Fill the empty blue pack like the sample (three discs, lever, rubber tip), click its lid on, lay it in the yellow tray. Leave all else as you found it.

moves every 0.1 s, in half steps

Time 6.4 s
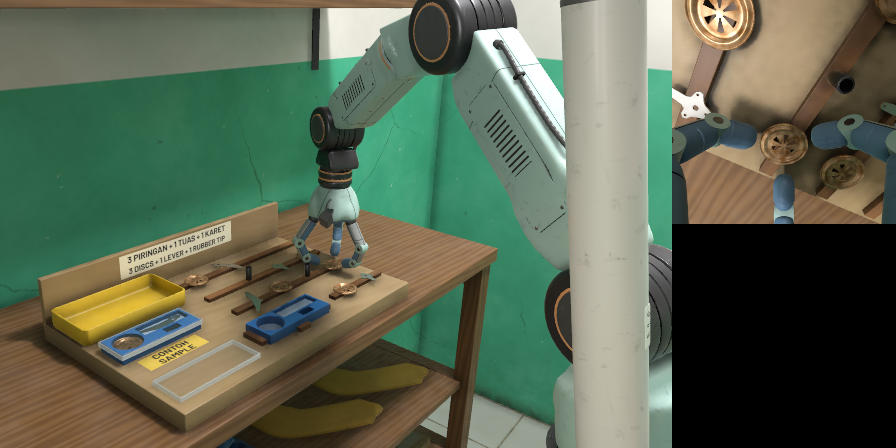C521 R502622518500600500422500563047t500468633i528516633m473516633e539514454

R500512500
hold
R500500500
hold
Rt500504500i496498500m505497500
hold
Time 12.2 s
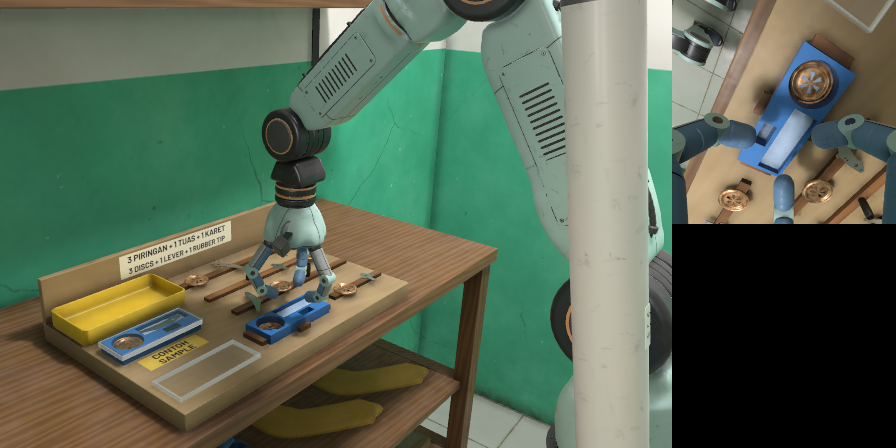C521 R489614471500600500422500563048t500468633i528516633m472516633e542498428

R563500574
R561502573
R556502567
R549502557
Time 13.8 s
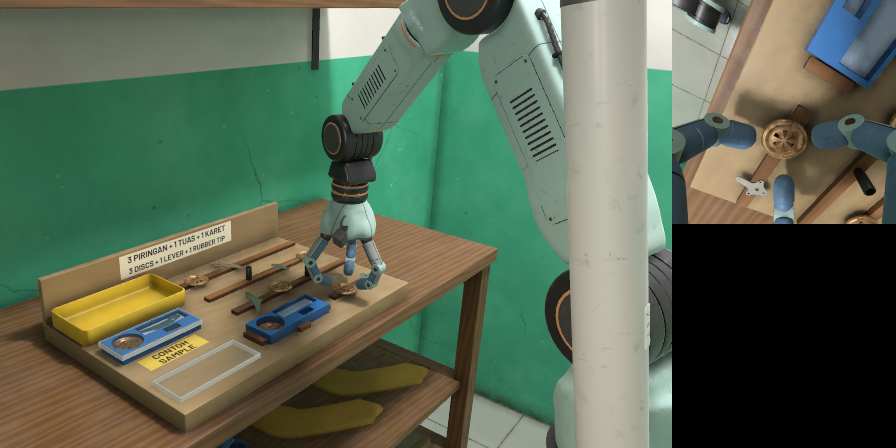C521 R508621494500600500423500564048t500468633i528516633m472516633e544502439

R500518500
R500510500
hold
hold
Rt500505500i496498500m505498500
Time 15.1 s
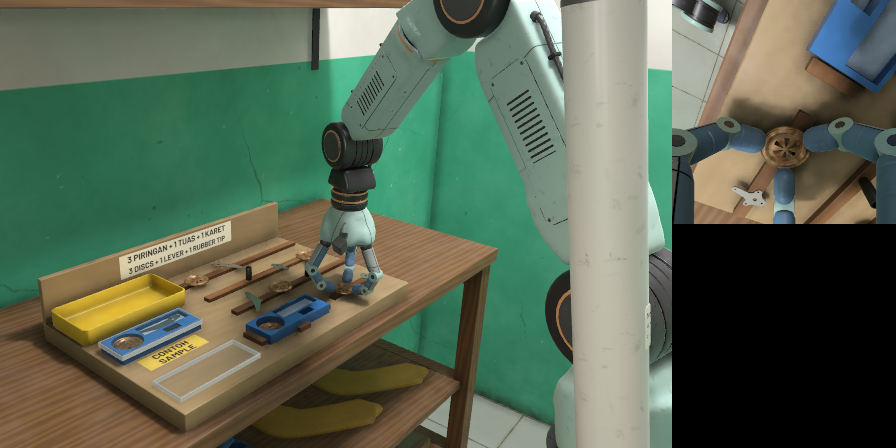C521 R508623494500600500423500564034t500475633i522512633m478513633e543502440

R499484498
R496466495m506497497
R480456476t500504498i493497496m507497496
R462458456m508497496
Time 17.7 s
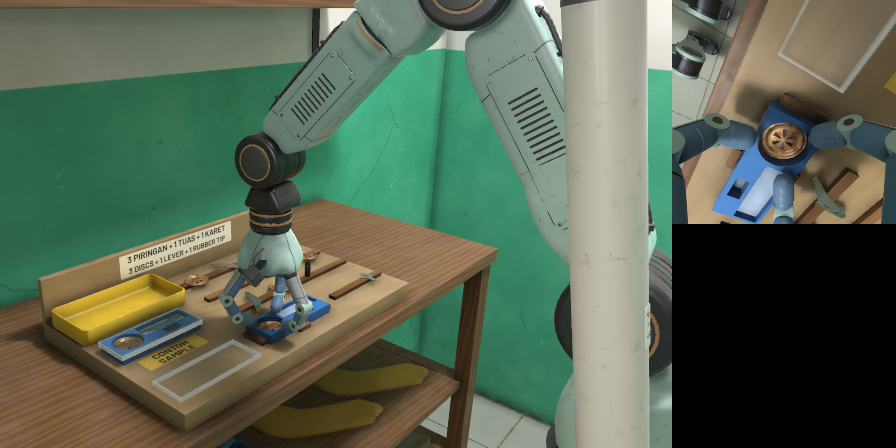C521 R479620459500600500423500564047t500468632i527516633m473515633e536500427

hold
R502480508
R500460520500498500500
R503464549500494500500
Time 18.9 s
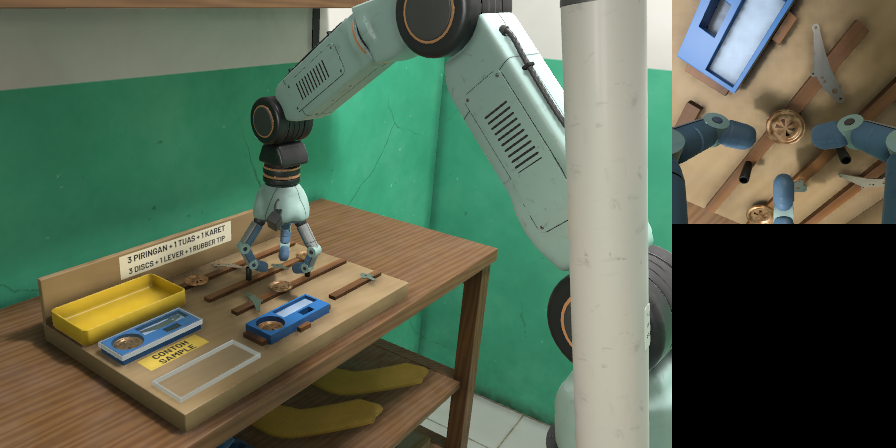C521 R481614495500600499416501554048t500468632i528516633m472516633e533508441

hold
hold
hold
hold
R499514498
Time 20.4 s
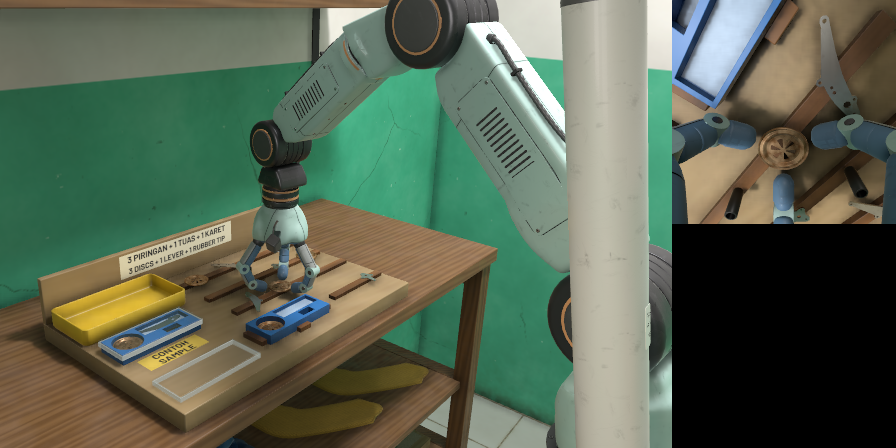C521 R480623494500600499416500554048t500468632i528516633m472516633e530512443

hold
Rt500504500i495497500m505498500
Rt500506500i496497500m505497500
Rt500506500i496497500m505497500
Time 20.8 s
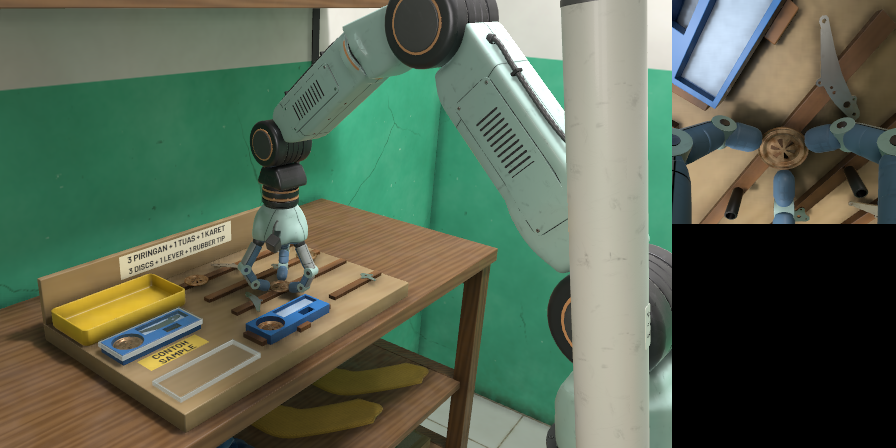C521 R480623494500600500416500554036t500473633i522513633m477513633e530512443

Rt500505500i495497500m505497500
Rt500500499i498499499m502499499
Rt500502497i495497496m505497496
R500500500i494497496
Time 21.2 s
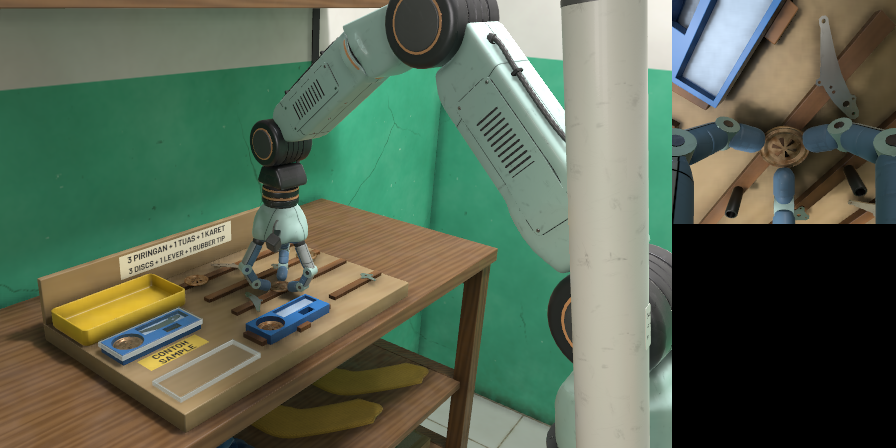C521 R480623494500600500416500554034t500475633i522512633m478512633e530512443

R500482500t500503498m506497496
R499462494500496500500
R501454473500486500500
R499458452500476500500
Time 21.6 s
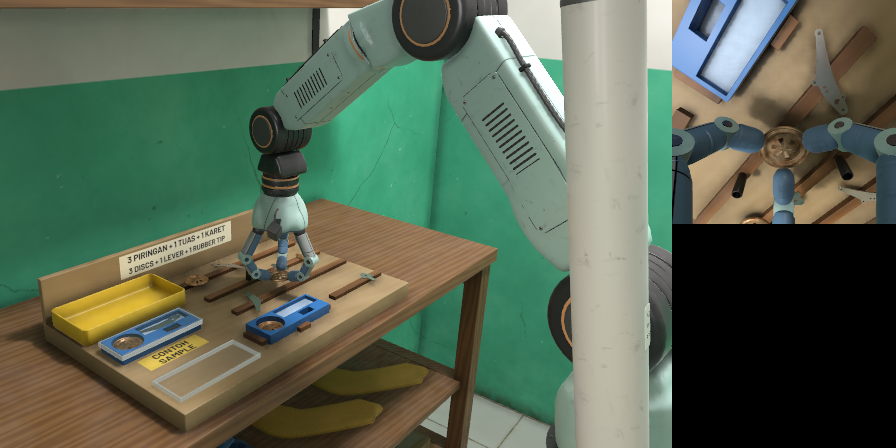C521 R480616492500600500413500550034t500474633i522512633m478512633e533508440

R497474437500470500500
R498490430500466500500
R498500430500466500500
R498500430500466500500
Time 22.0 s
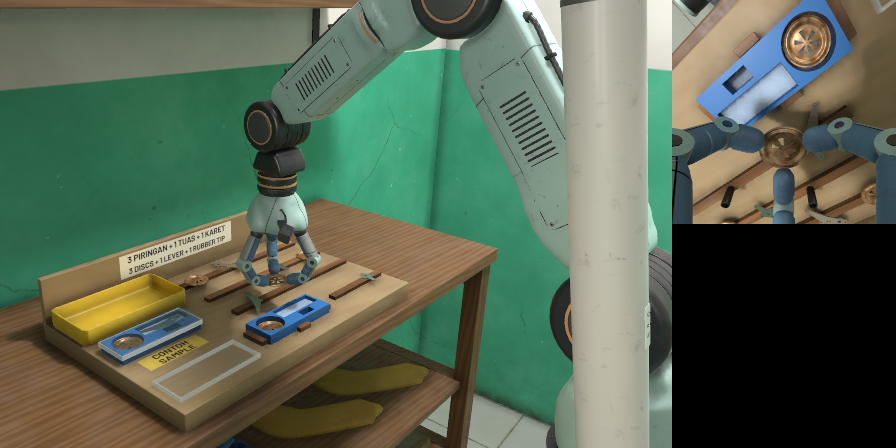C521 R480613477500600500404499527034t500474633i522512633m478512633e536502432

R498500430499466498500
R498502430499466498500
R499516441500470500500
R498530454498476501500
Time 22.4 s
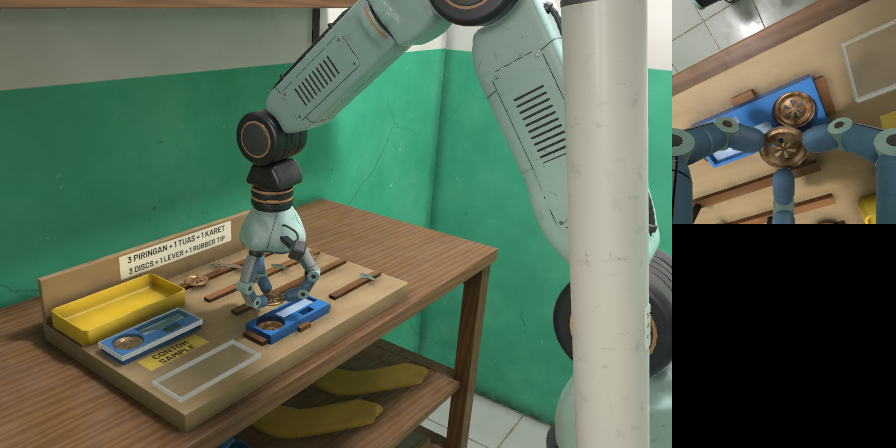C521 R480614463500600501400500503034t500474633i522512633m478512633e538499426

R499534474
R498530492500496500500
R499518498
hold
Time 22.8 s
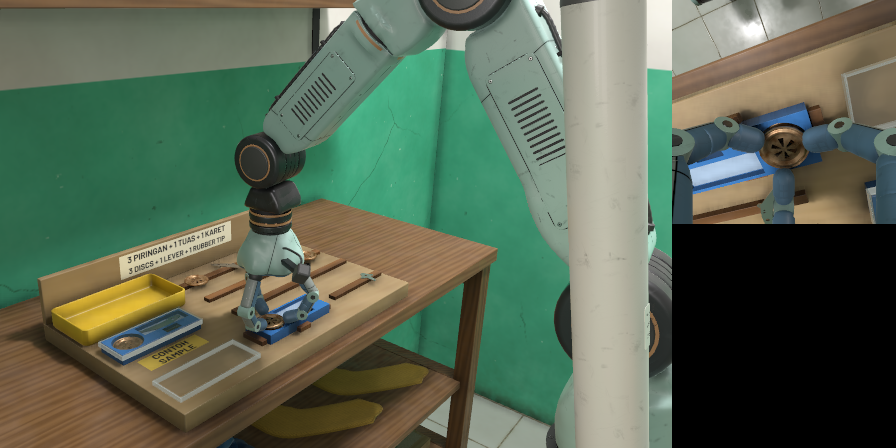C521 R479621459500600500400500497034t500474633i522512633m478512633e536500427

hold
hold
Rt500502499i497499498m503499498
Rt500501500i499500500m501500500
Rt500498500i502501500m498501500
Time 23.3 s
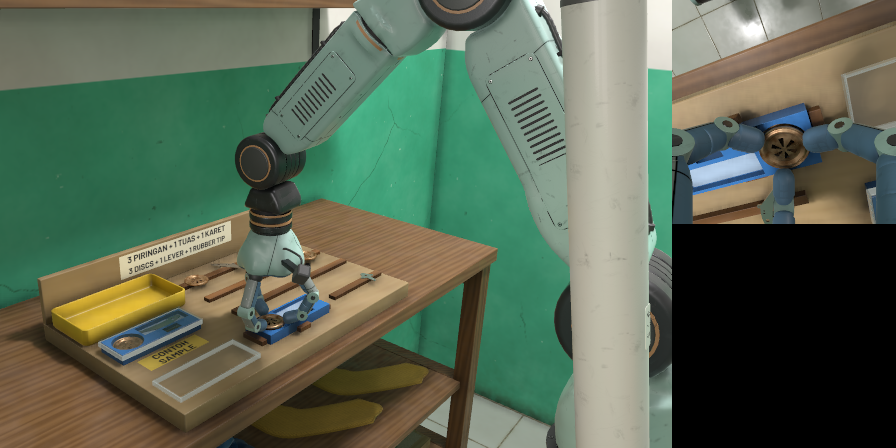C521 R479620459500600500400500497034t500474633i522512633m478513633e536500427

Rt500495500i504502500m496502500
Rt500493500i506504500m494503500
Rt500495500i505503500m495503500
Rt500498500
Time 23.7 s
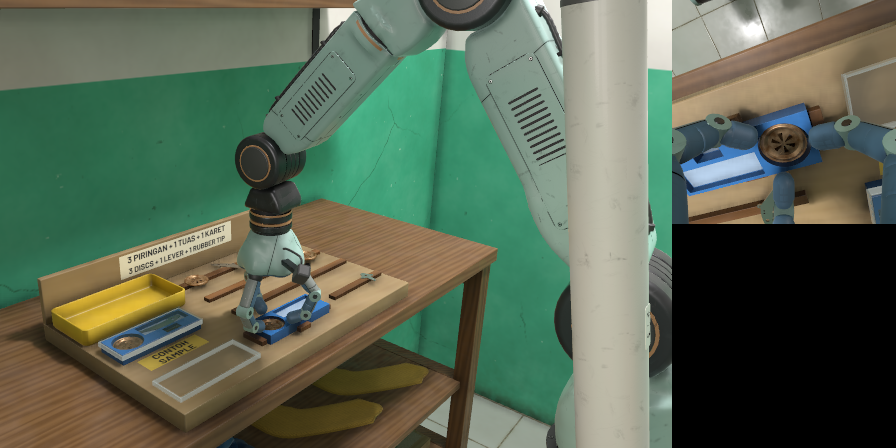C521 R479620459500600500400500497046t500468633i527515633m473515633e536500427

hold
hold
hold
R497476508500496500500t500505500i496498500m504498500
R492456521499490498500
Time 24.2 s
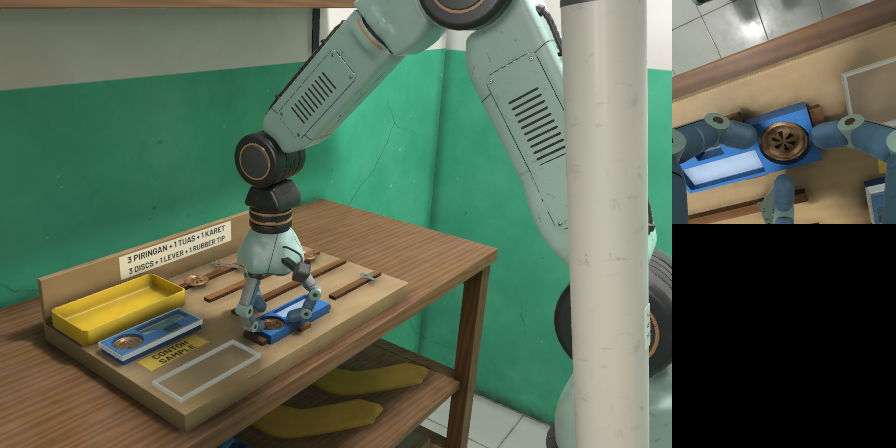C521 R479618460500600500400500495047t500469633i528516633m473516633e536500426

R481464544499480498500m504498500
R471484565500470500500t500502499i498499499m501499499
R468498573498466501500t500501500i499499500m501499500
R471502565499468498500
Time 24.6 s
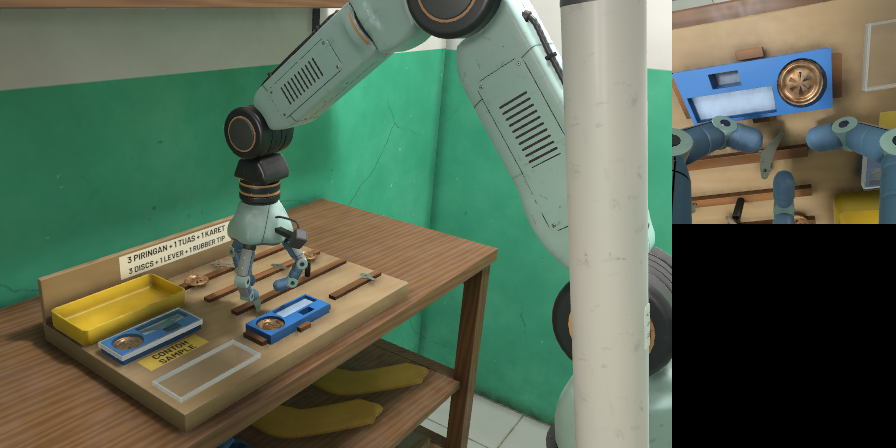C521 R474614472500600499403500476039t500473632i524514633m476514632e533503431

R478502552500476500500
R483502534500484500500
R491500518
hold
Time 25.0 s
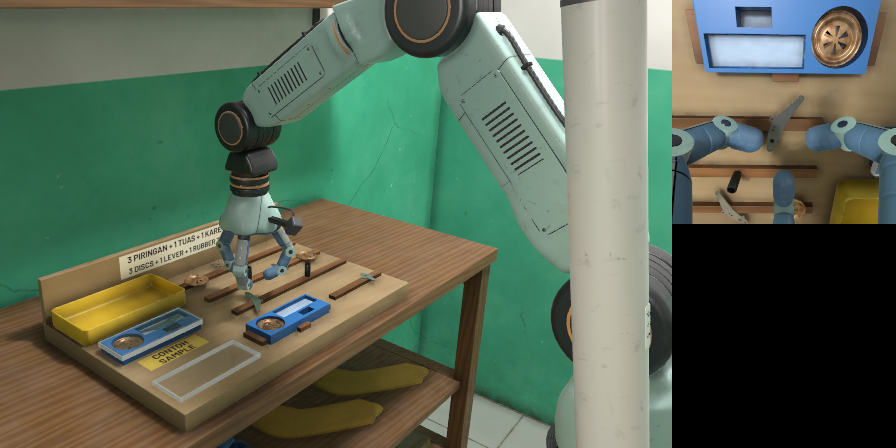C521 R470614480501600499407501463038t500473633i524513633m476513633e529508436

R500500500503498501500
hold
R500500500500500500500
hold
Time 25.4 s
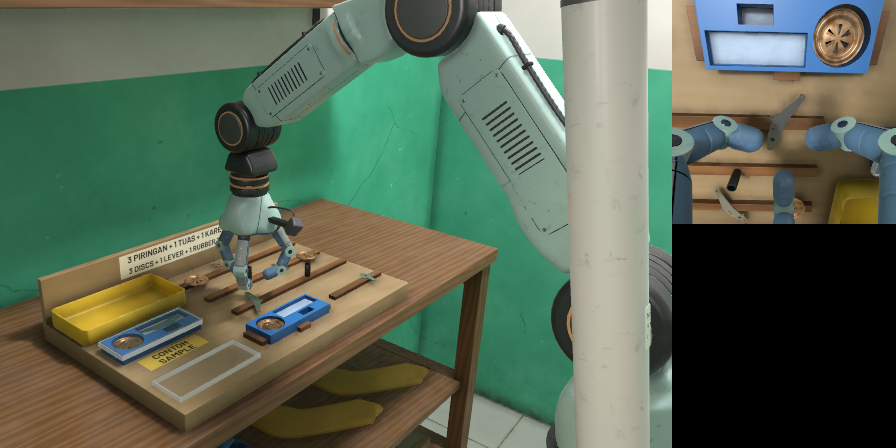C521 R470614480501600500407501462038t500473633i524513633m476513633e529508436

R502502499
R502514499
R500528500500498500500
R499534498
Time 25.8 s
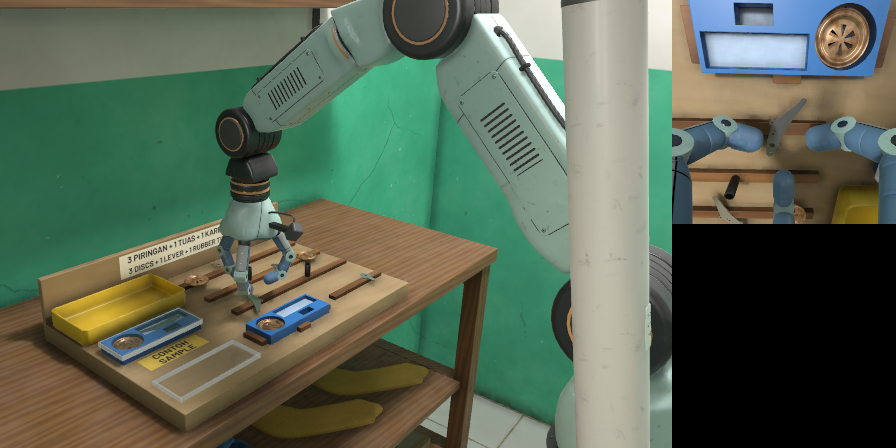C521 R470617480501600499408501462038t500473633i524513633m476513633e528509436

R499534498
R500528500
R500518500
R500508500
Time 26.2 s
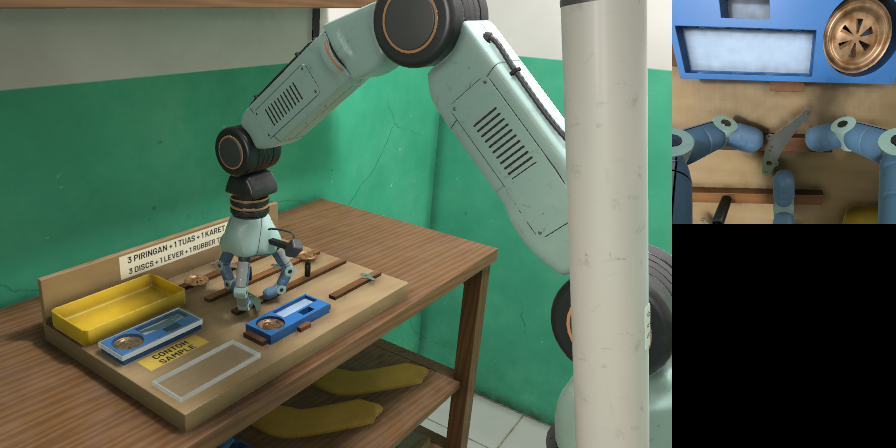C521 R470623480501600499408501462038t500473633i524513633m476513633e526511438

hold
hold
Rt500504500i495498500m505498500
hold
Rt500504500i495498500m505497500
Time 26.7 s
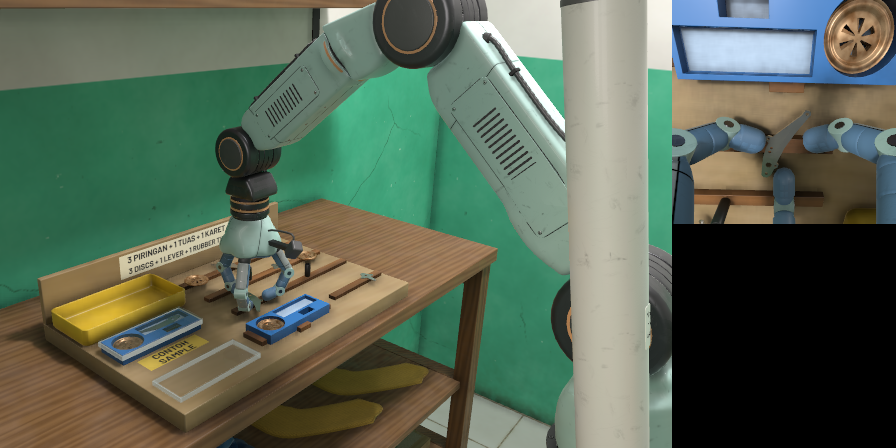C521 R470623480501600499408501462032t500476633i521512633m479512633e526511438

Rt500503500i495497500m505497500
Rt500503500i495497500m504497500
Rt500503500i495497500m505497500
Rt500501500i495497500m505497500
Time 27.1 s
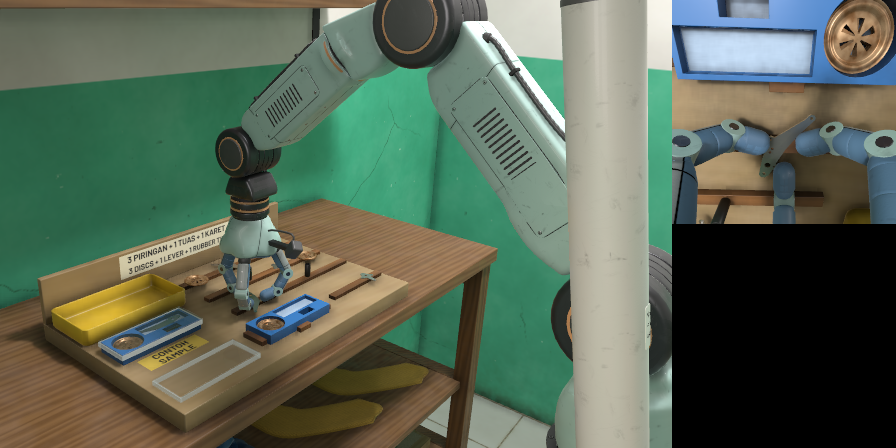C521 R470623480501600499408501462022t500479633i516510633m484509633e526511438

Rt500499499i495497499m505497499
R500502500t500499499i495496499m505496499
Ri495496499m505496499
Rm504497500
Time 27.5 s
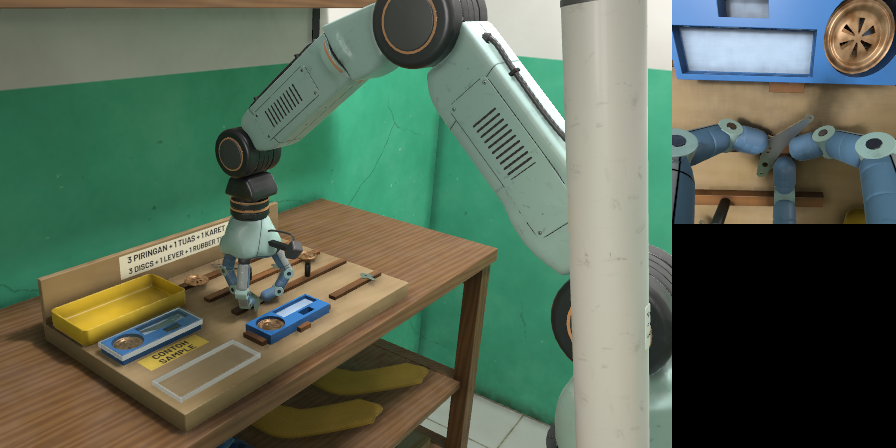C521 R470623480501600499408501462016t500477633i510507633m490507633e526511438

Ri496497500m504497500
Ri496497500m504497500
Ri496496500m501499500
Rt500504499i499498499m502498498
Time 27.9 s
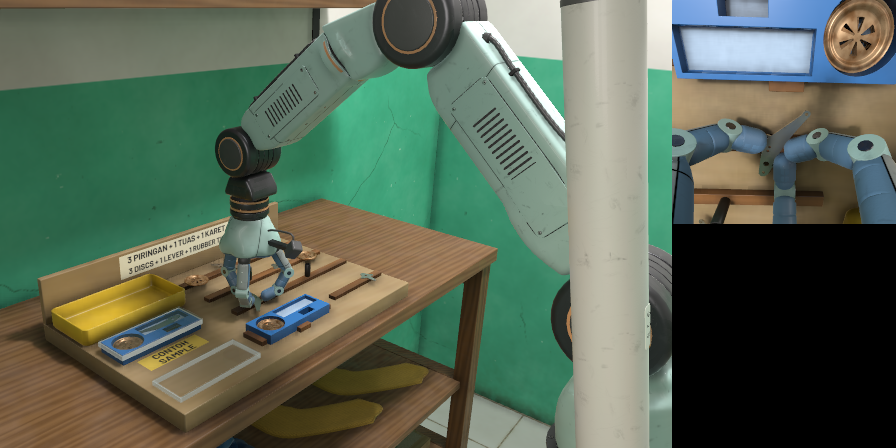C521 R470623480501600499408501462012t500476633i507505634m492505634e526511438

Rt500505498i498498497m504497496
R500498500i499498497
R500482500
R502464499500502500500m503497497
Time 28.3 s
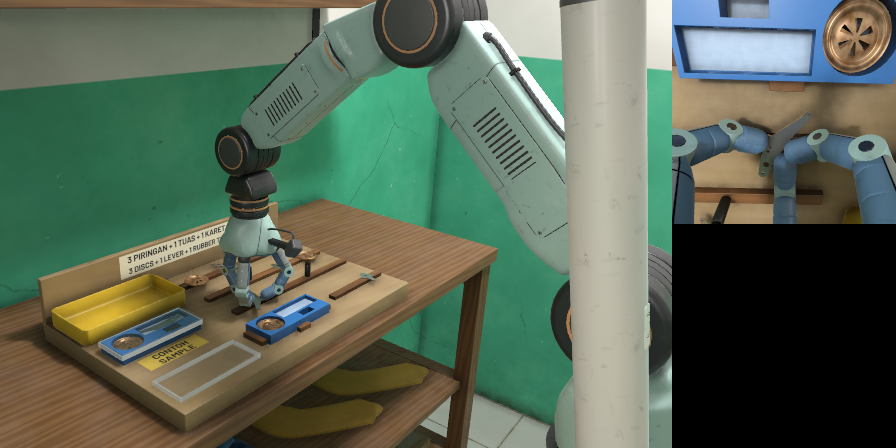C521 R470622480501600499408501462011t500477633i506506632m493505633e527511438

R510454498500516500500
R517456494500530500500
R523472492500540500500
R527490492500546500500
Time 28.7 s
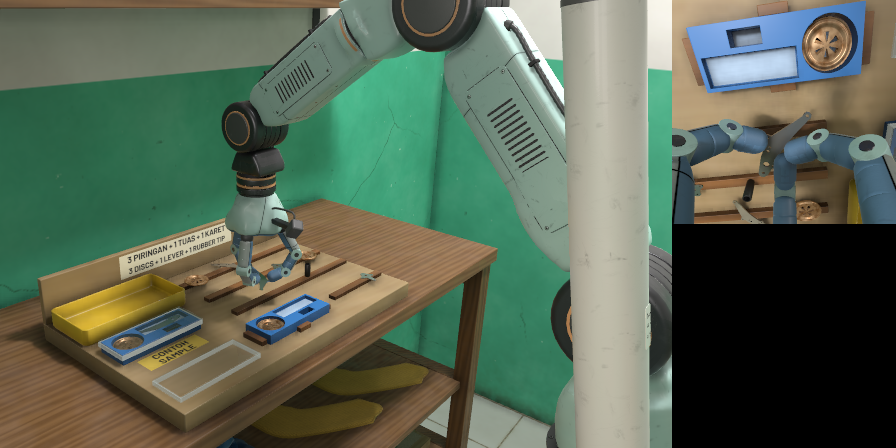C521 R473613479501600499402501481011t500477633i507506632m493505633e532506434

R527500492500548500500
R529502491500550500500
R529500491500550500500
R527500492498548501500
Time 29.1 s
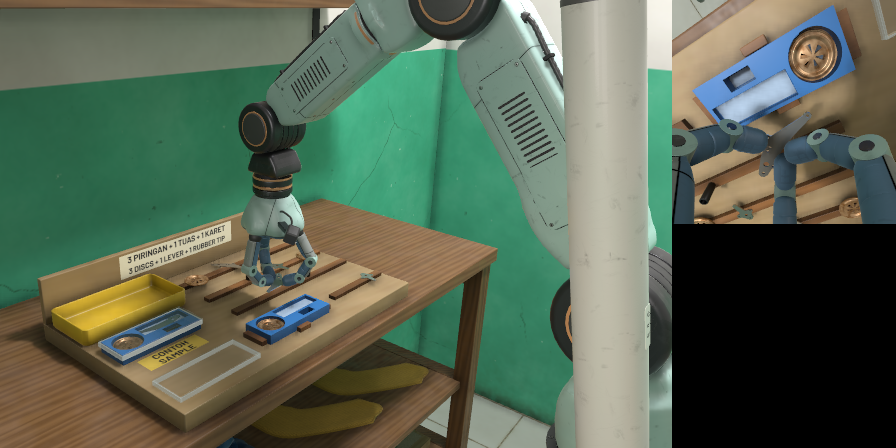C521 R479613477500600500402500518011t500477633i507506632m493505633e535503432

R527500492498548501500
R527502492499546498500
R523510493499540498500
R518520496500532500500
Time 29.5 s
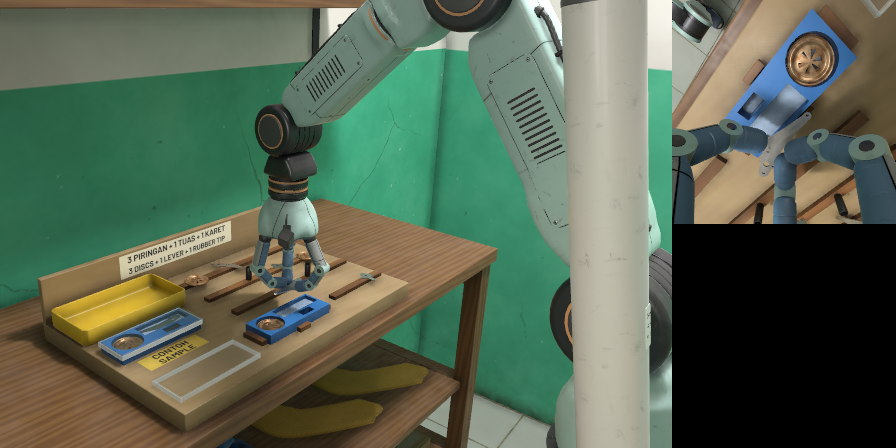C521 R485614475500600499414501550011t500477633i507506632m493505633e538500431

R510526498500518500500
R504524498500506500500
R502514499
hold
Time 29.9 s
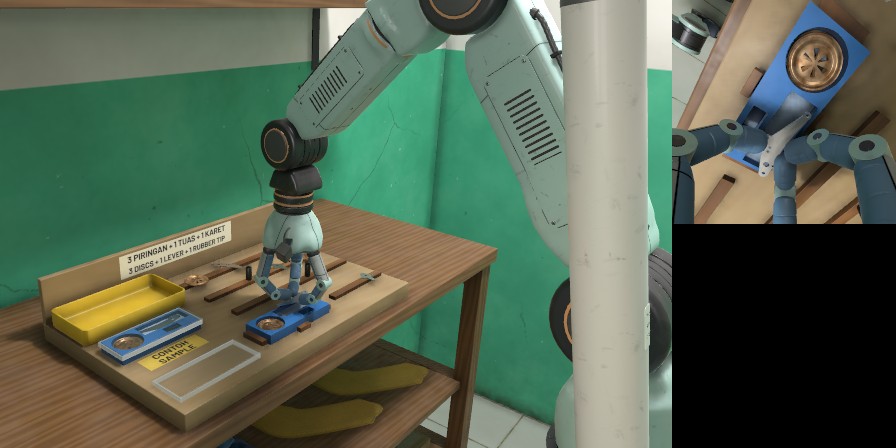C521 R486619475500600499418501557011t500477633i507506632m493505633e538501432

R500500500500500500500
hold
R500502500
R500504500500502500500
R500506500500506500500
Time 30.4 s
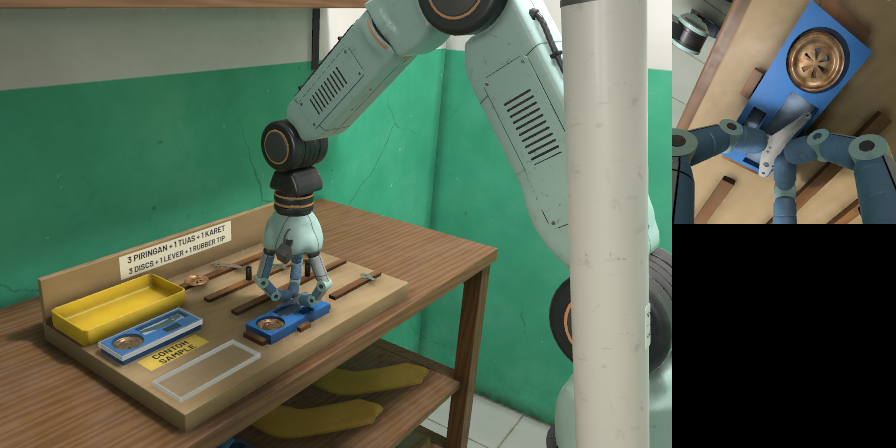C521 R486619475500600499419501558011t500477633i507506632m493505633e537502432

R499506498
R499506498500504500500
hold
hold
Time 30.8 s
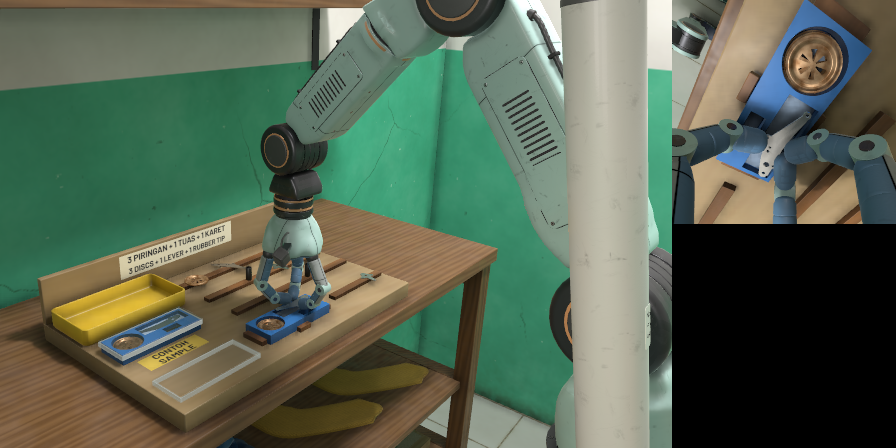C521 R486620475500600499421501561011t500477633i507506632m493505633e537502433

hold
Rt500504498i500498499m501499498
Rt500500499i508503501m493503500
Rt500495500i516508500m485508500
Rt500493500i518509501m483509501
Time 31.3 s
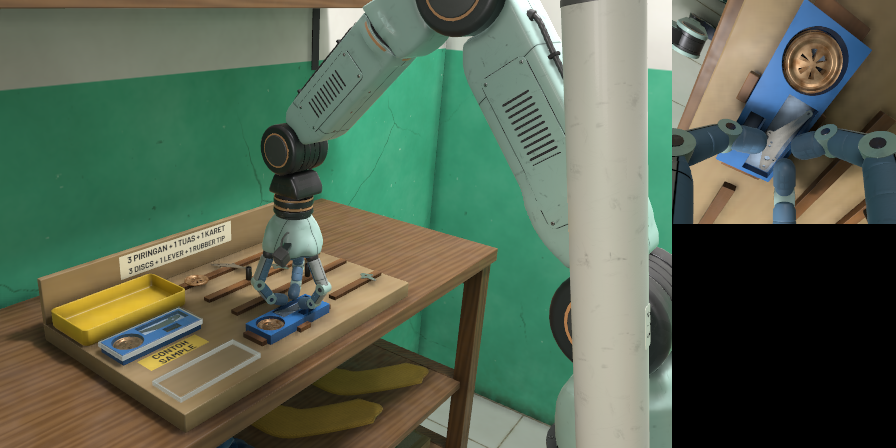C521 R486620475500600499420501561025t500475633i516510632m484509632e537502433

Rt500494500m487507500
hold
R500498500
R500496500
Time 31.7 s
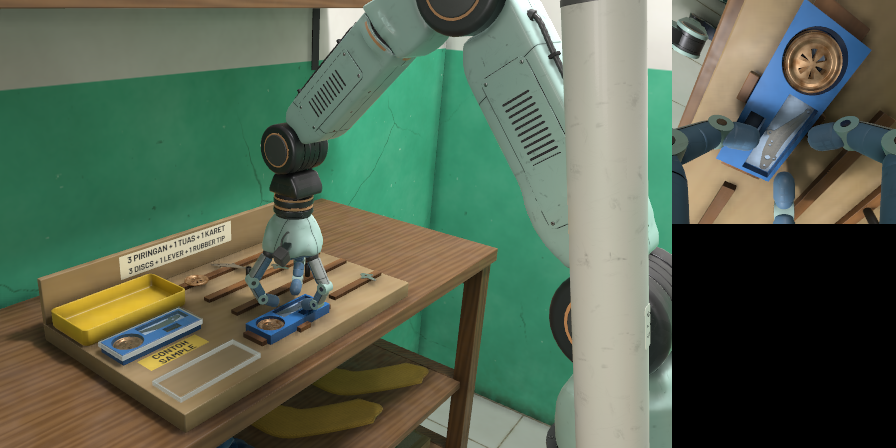C521 R486620475500600499420501561042t500470633i525515633m475515632e537502432

R500490500
R500482500
R500478500
R500478500
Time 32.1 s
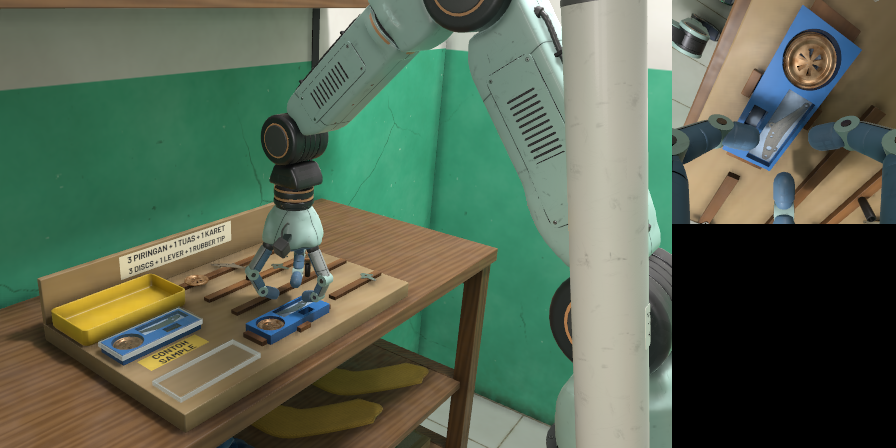C521 R486616475500600499420500561043t500470633i525515633m475515632e538501431

R500484500
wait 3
Rt500501501i499499500m501499500
Ri499499501m501499501
Rt500503499
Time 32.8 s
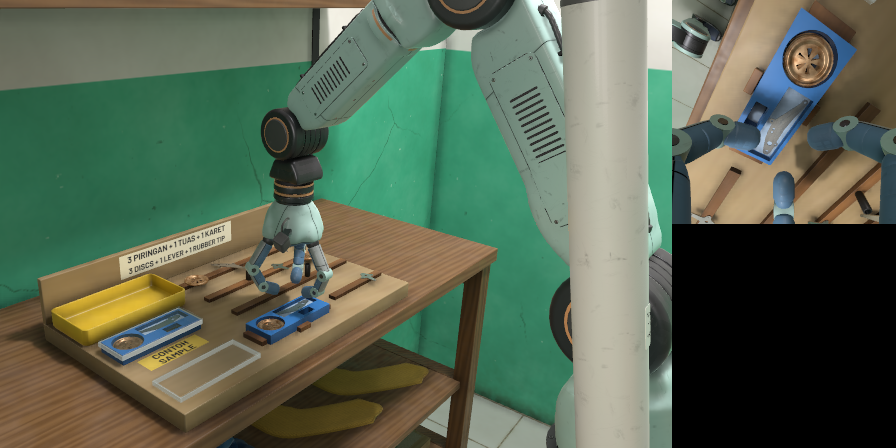C521 R486615475500600499420501561041t500471634i525514633m475514633e539500431

Rt500504499
Ri499499500m501500500
Rt500503499i499500501m501500501
Rt500503499i499500501
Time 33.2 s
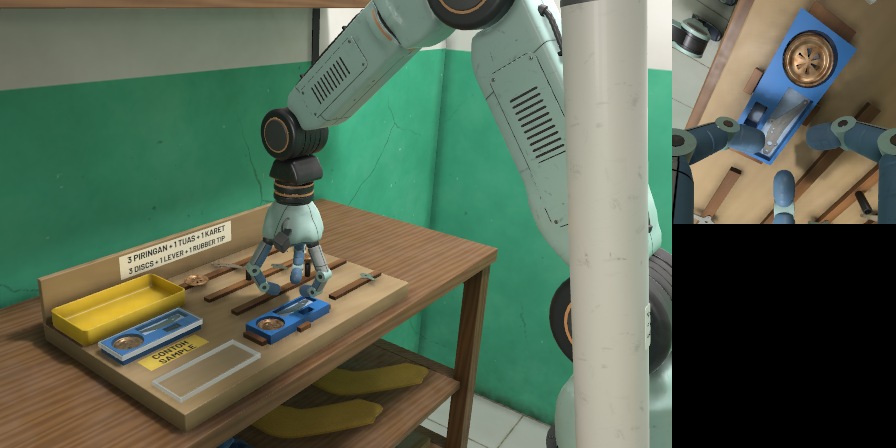C521 R486615475500600499420501561037t500475632i524514634m476514634e539500431

Rt500503499i499500501m501499501
Rt500503499
Rt500503499
Rt500503499i499499501m501499501
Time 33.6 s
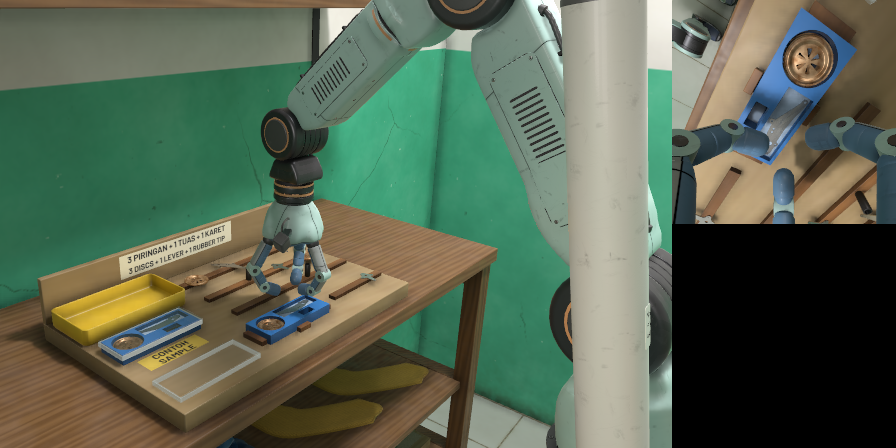C521 R486615475500600499420501561034t500479631i523514635m477513634e539500431

Rt500503499
R499496503t500509496i497498501m503499501
R498480505502496504500i497498501m503499501
R496466511503492507500t500508496m503499501
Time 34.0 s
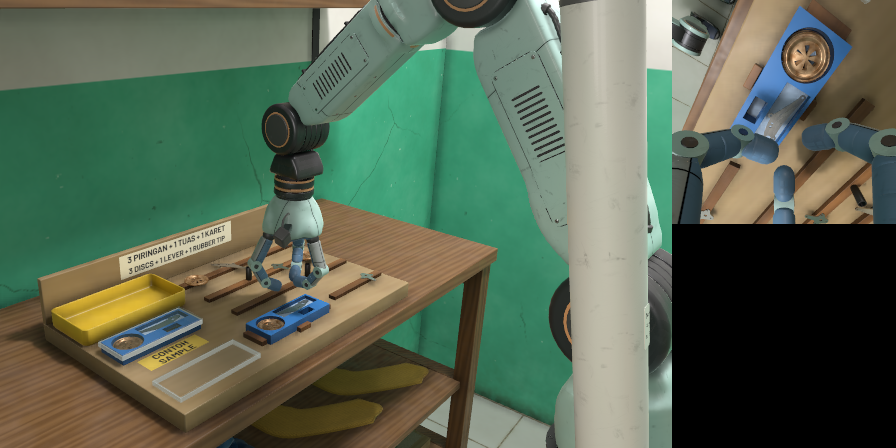C521 R486612476498600500419499559024t500487627i521512636m479512636e540499430

R491472519504484514500t500508496i497498501m503498501
R487490528505478520500t500508496i497498501m503498501
R484498532507476523500t500508495m503498501
R484500532507474523500t500507495i497498501m503498501
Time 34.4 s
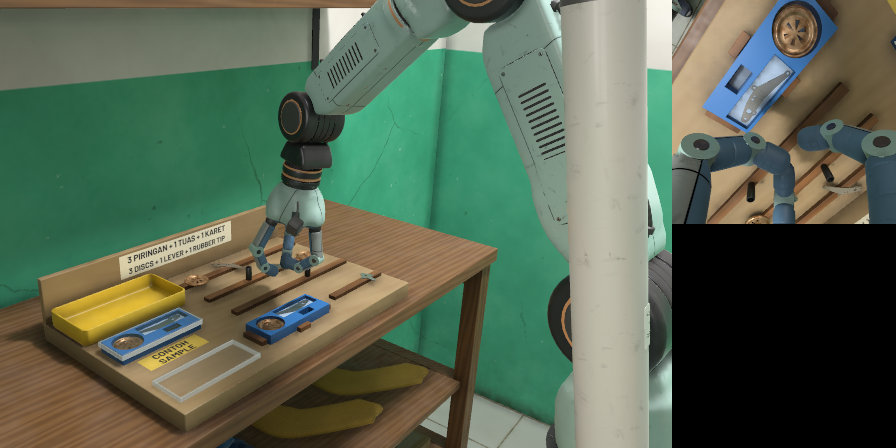C521 R482610482483599502412484545013t500497622i518510637m482510637e543498430

R487500533508474523500t500507495i497499501m503498501
R485500534508474523500t500507496i497499501m503498501
R485500534507474523500t500506497i497498501m503498501
R487502533507476523500t500506497i497498501m503498501
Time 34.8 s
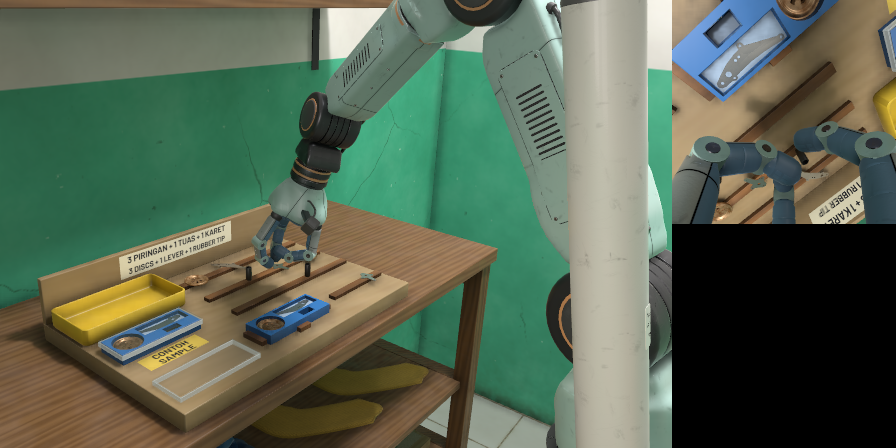C521 R479610489466594502409467526010t500505617i515509639m486508638e544499433

R487502533509476524500t500506497i497498501m503498501
R485502534509474524500t500506497i497498501m503498501
R485502534507474523500t500506496i498499501m501499501
R485502534507474523500t500506496i500500501m500500501
